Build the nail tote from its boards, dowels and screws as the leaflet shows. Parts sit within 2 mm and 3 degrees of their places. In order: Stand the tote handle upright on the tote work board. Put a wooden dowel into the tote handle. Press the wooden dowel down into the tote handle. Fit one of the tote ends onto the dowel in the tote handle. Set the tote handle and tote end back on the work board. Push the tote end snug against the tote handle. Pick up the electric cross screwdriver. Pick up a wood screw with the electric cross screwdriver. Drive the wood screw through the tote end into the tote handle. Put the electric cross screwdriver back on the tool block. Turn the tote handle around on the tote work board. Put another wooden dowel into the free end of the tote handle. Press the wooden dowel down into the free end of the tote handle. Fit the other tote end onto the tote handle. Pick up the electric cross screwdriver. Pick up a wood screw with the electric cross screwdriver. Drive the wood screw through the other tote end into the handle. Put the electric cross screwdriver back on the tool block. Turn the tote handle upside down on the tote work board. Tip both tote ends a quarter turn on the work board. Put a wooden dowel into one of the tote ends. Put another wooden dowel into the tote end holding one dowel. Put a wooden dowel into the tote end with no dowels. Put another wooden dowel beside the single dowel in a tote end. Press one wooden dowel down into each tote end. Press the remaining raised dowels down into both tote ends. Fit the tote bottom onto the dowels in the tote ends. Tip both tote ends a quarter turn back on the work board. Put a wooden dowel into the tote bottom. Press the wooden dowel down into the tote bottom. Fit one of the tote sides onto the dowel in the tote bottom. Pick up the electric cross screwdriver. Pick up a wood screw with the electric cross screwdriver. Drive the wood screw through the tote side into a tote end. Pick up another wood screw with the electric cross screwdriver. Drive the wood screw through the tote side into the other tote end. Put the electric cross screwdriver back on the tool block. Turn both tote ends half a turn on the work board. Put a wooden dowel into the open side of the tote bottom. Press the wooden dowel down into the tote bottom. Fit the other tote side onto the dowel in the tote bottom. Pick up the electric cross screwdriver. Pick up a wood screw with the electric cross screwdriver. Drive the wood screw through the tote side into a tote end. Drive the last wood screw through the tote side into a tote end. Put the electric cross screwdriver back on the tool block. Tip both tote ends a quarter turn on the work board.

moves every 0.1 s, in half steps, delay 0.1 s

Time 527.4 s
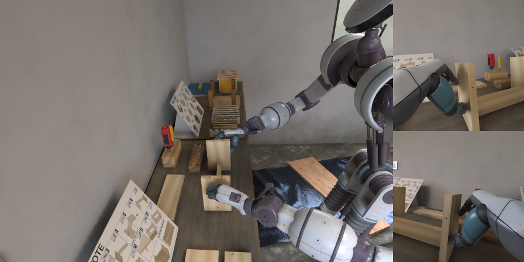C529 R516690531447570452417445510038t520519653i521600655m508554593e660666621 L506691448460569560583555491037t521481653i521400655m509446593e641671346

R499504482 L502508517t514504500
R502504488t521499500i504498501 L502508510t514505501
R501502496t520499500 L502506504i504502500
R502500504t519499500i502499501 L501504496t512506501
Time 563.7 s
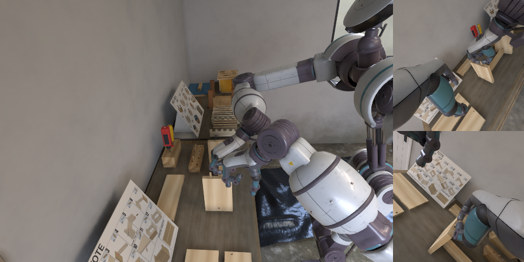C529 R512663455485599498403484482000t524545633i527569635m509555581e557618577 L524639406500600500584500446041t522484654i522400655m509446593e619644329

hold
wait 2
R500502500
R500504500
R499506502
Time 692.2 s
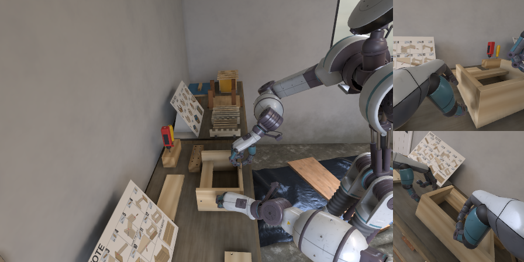C529 R535681488484599497403484481000t524544632i527568635m509555581e599644607 L517697442480578559594533489041t521485653i521400655m509446593e631653324

hold
hold
R497500500
R497498500
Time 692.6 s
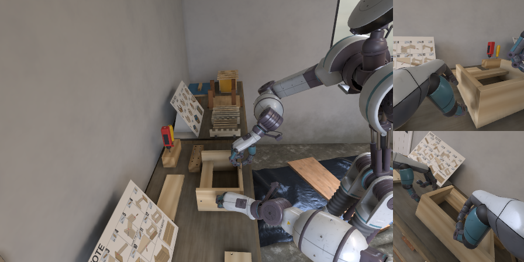C529 R535681488484599497403484481000t524544632i527568635m509555581e599644607 L517697442480578559594533489041t521485653i521400655m509446593e631653324

R496498499t500504499i500498500
R496498499
R496500499
R497500500
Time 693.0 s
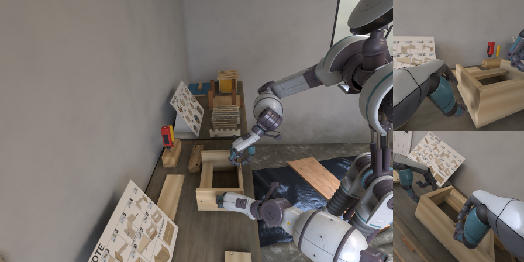C529 R534681488484599497403484481000t524545632i527569636m509555581e599644607 L517697442480578559594533489041t521485653i521400655m509446593e631653324

hold
R499500502
hold
hold
hold
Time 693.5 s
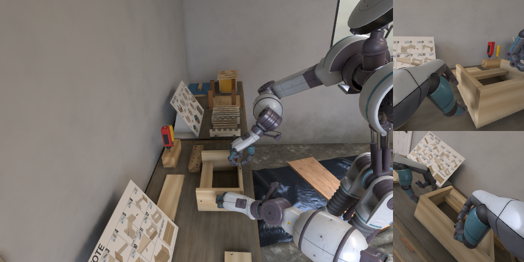C529 R534681488484599497403484481000t524545632i527569636m509555581e599644607 L517697442480578559594533489041t521485653i521400655m509446593e631653324

R500502500
hold
R500504500
hold
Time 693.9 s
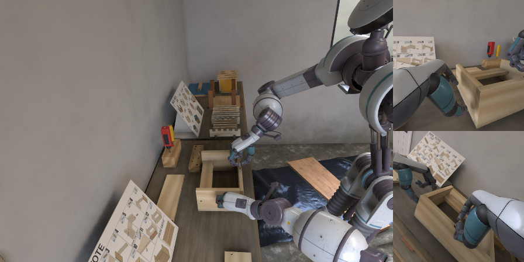C529 R534681488484599497403484481000t524545632i527569636m509555581e599644607 L517697442480578559594533489041t521485653i521400655m509446593e631653324

R500504500
R500504500
hold
R500500500
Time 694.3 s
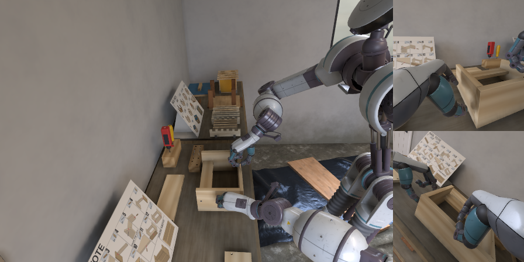C529 R534682488484599497403484481000t524545633i527569636m509555581e599644607 L517697442480578559594533489041t521485653i521400655m509446593e631653324

hold
hold
hold
hold
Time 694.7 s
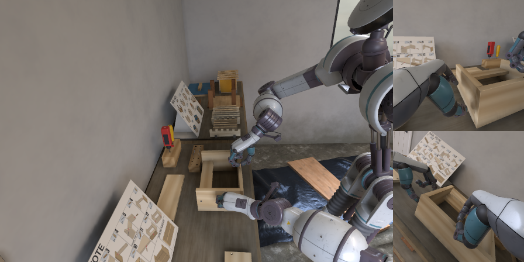C529 R534682488484599497403484481000t524545633i527569636m509555581e599644607 L517697442480578559594533489041t521485653i521400655m509446593e631653324

hold
hold
Rt501503499
Rt500501499i500499499
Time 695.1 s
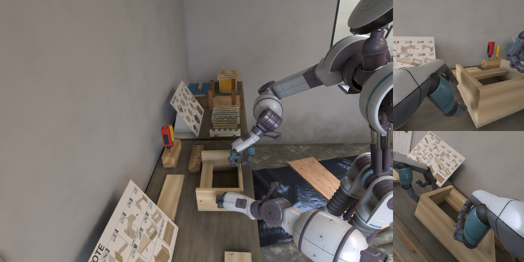C529 R534682488484599497403484481000t524545633i527569636m509555581e599644607 L517697442480578559594533489041t521485653i521400655m509446593e631653324

Rt500499500i500501500
hold
Rt500499500i500501500
Rt500499500i500501500
Rt500497500i499503500
Rt500493501i499507500m500500502
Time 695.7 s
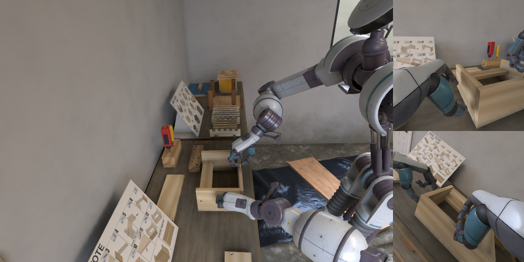C529 R534682488484599497403484481000t524543633i527570636m509555581e599644607 L517697442480578559594533489041t521485653i521400655m509446593e631653324

Rt500493500i499507499m500499507
Rt500497500m500499509
Rm500500507
R500492500t501502500m500500505
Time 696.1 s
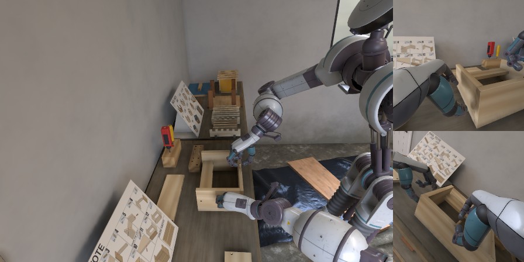C529 R534682488484599497403484481008t524537633i526578635m509554588e599644607 L517697442480578559594533489041t521485653i521400655m509446593e631653324

R500484500m500500503
R500468500500498500500m500500503
R500458500500492500500
R500448500500484500500
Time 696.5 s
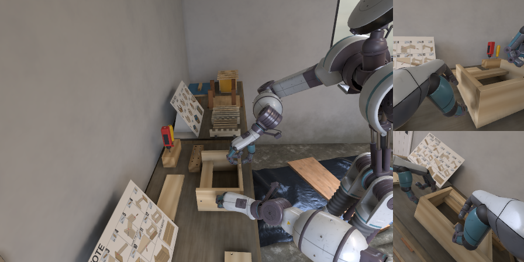C529 R534677488484599497403484480007t524539633i526578635m509554592e598643607 L517697442480578559594533489041t521485653i521400655m509446593e631653324

R499448502500476500500
R500450503500470500500e499448533
R499454502498468499500e504446534
R500464500498474499500e504456527
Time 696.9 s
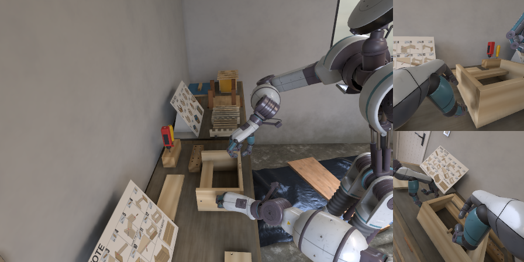C529 R534667489484599495408484464007t524539633i526578635m509554593e597636611 L517697442480578559594533489041t521485653i521400655m509446593e631653324

R499474502498480499500
R500488500
hold
hold
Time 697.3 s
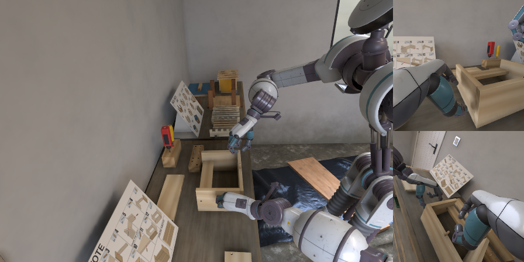C529 R534663488486599493413484454007t524539633i526578635m509554593e598629615 L517697442480578559594533489041t521485653i521400655m509446593e631653324

hold
Rt502501501i500502502
Rt524512503i498521509m499500514
Rt549532496i500552510m497526549
Rt556553481i503579495m496587558
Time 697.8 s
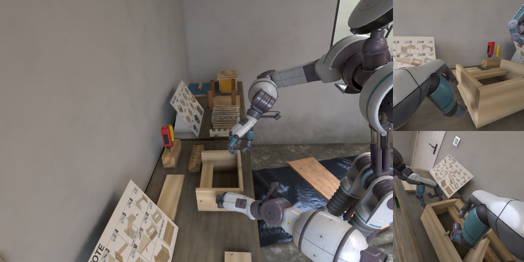C529 R534663488486599492413484454007t530541634i526583639m509554596e598629615 L517697442480578559594533489041t521485653i521400655m509446593e631653324

Rt537565464i510571481m498627522
Rt501563459i510543479m500605489
Rt488542470i508515489
Rt486519487i505509491m501514489
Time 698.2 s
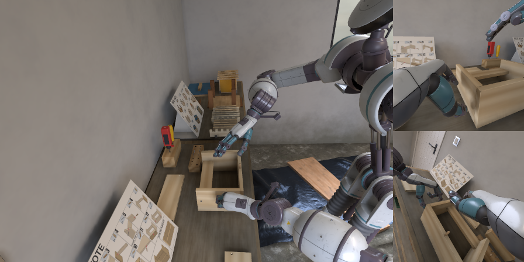C529 R534663488486599492413484454036t584617598i534669627m505678637e598629615 L517697442480578559594533489041t521485653i521400655m509446593e631653324

Rt493506497i503507493m501508492
R501504498499498502500t497501501
R501512496495492503500m500504495
R503524490489486504500
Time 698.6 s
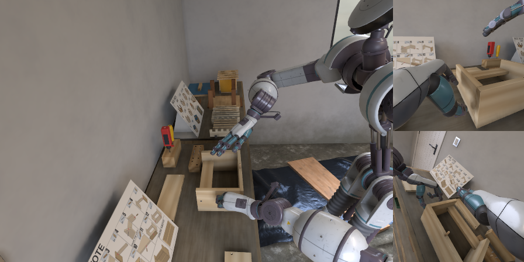C529 R534663488485599492413483453034t574628591i538677620m506688627e598629615 L517697442480578559594533489041t521485653i521400655m509446593e631653324

R505536484481480508500
R509546479474476510500
R509554479470474512500t501500500
R508556478470472512500
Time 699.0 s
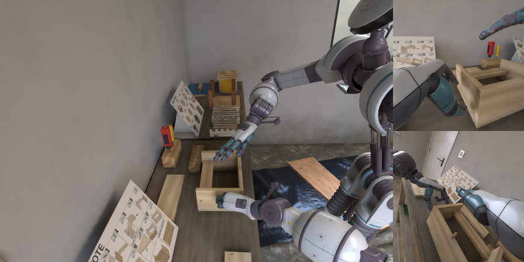C529 R535671484482596477422472444035t573628591i538677620m506689625e606633619 L517697442480578559594533489041t521485653i521400655m509446593e631653324

R508558478473472511500
R506556479474476510500
R504556485481484508500
R502556491487490503500t498501501
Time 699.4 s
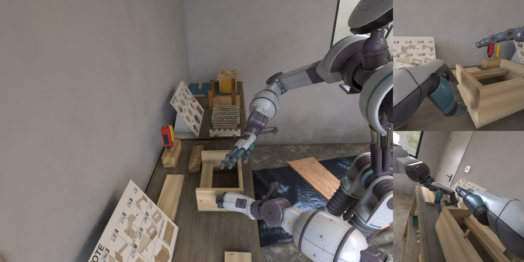C529 R536681479481589458435456438036t576627591i538677620m506689625e614637621 L517697442480578559594533489041t521485653i521400655m509446593e631653324

R502552494
R501546498497498500500
R501538498t501500500e504514495
R500530500t499500500
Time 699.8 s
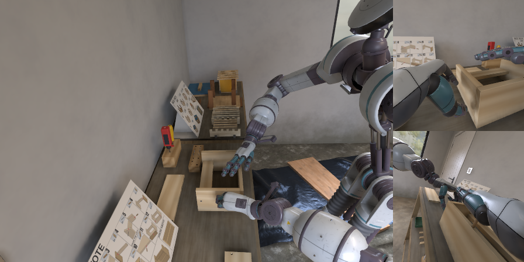C529 R537691478482587454438453437035t574627592i538677620m506689625e616641620 L517697442480578559594533489041t521485653i521400655m509446593e631653324

R498518499t499500500
R500510500t499500500
R500504500t498501500
Rt498501500
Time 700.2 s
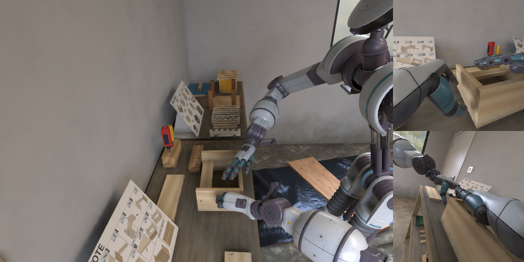C529 R537695478482587454438453437036t575627592i538677620m506689625e616642619 L517697442480578559594533489041t521485653i521400655m509446593e631653324

hold
hold
R500502500t499500500
R500508500
R500512500
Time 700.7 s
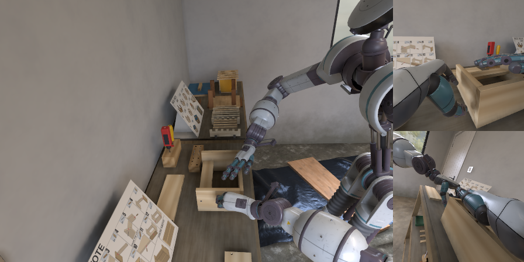C529 R537695478482587454438453437035t573628592i538677620m506689625e616642619 L517697442480578559594533489041t521485653i521400655m509446593e631653324

R500514500
R500514500
R500516500
R500516500
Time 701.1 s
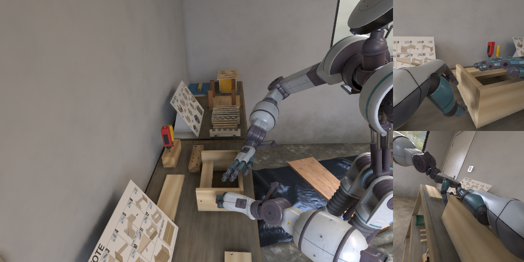C529 R537698478482587454438453437035t572628592i538677620m506689625e617644619 L517697442480578559594533489041t521485653i521400655m509446593e631653324

R500516500
R500514500
R500512500
hold
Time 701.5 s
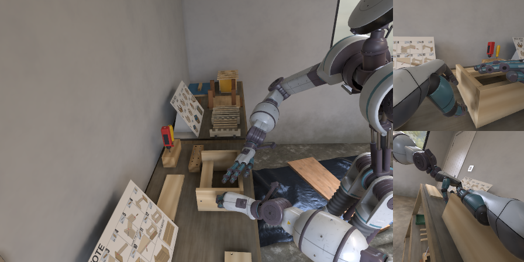C529 R537699478481587454438453437035t572628592i538677620m506689625e617645618 L517697442480578559594533489041t521485653i521400655m509446593e631653324

hold
hold
R500512500
R500516500
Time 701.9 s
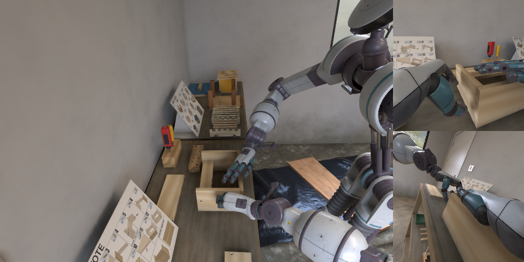C529 R537700478481587454438454437035t572628592i538677620m506689625e617645618 L517697442480578559594533489041t521485653i521400655m509446593e631653324

R500522500
R498526499
R498528499
R500532497
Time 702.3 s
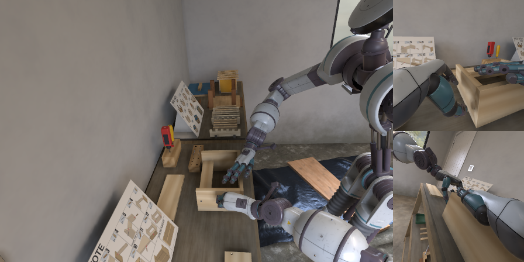C529 R537701478481587454438453437035t572628592i538677620m506689625e617645618 L517697442480578559594533489041t521485653i521400655m509446593e631653324

R500534497
R500538497
R500540497
R500542497
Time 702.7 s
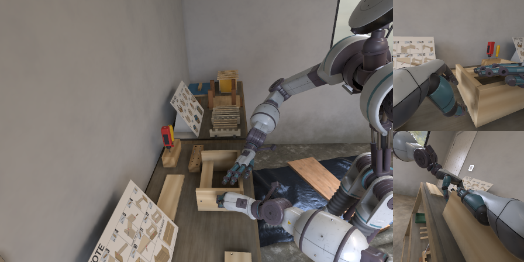C529 R537702479480587455439453436035t572628592i538677620m506689625e618646617 L517697442480578559594533489041t521485653i521400655m509446593e631653324

R500542497
R499542494
R498542493
R498542493
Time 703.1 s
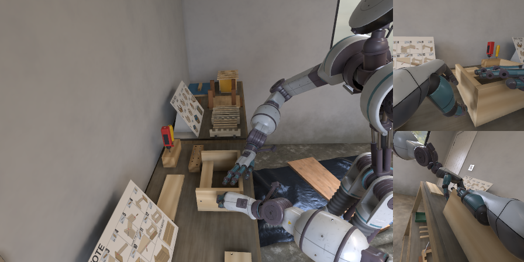C529 R537704479480587455439453437035t572628592i538677620m506689625e619647617 L517697442480578559594533489041t521485653i521400655m509446593e631653324

hold
R499542492
hold
hold
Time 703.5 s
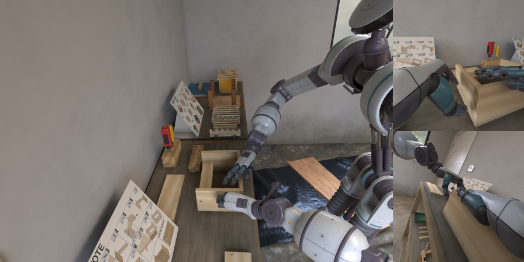C529 R537704479479586455439452437035t572628592i538677620m506689625e620648617 L517697442480578559594533489041t521485653i521400655m509446593e631653324

R499534494
R501528496
R501514498
R503498500
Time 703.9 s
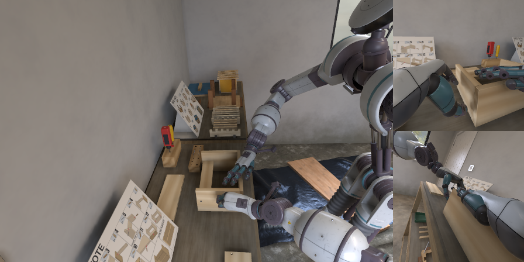C529 R537704479479587455439452437035t572628592i538677620m506689625e619648617 L517697442480578559594533489041t521485653i521400655m509446593e631653324

R500474500
R500450500
R500432500
R504432501
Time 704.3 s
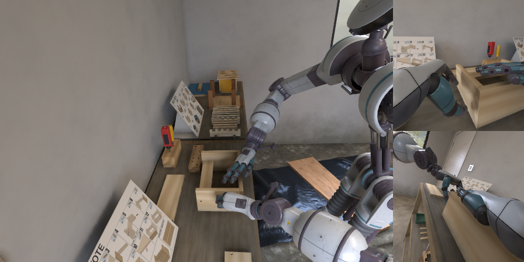C529 R537699479481587454438453437035t572628592i538677620m506689625e618644619 L516696442480578559594533489041t521485653i521400655m509446593e631653323

R503442500
R500458500
R500480500
hold
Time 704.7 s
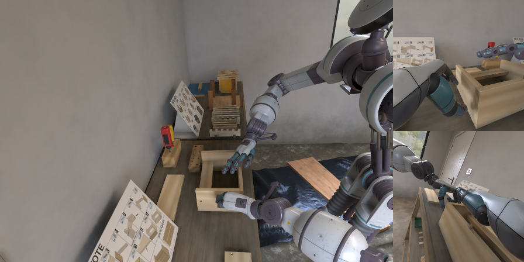C529 R537687479481587454438453437035t572628592i538677620m506689625e617639622 L517696442480578559594533489041t521485653i521400655m509446593e631653324

hold
hold
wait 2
R501504498
hold
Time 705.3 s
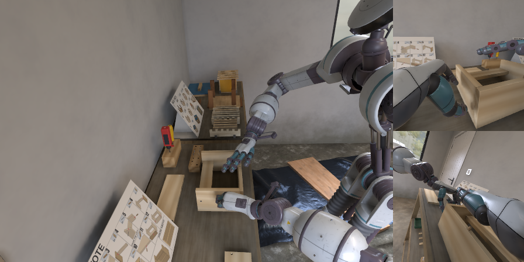C529 R537686480482587454438453437035t572628592i538677620m506689625e616638622 L516696442480578559594533489041t521485653i521400655m509446593e631653324

R501504498
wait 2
Lt500501500i500498500m500500501
Lt500507501i502491501m499499514
Lt500517501i505480501m498488538
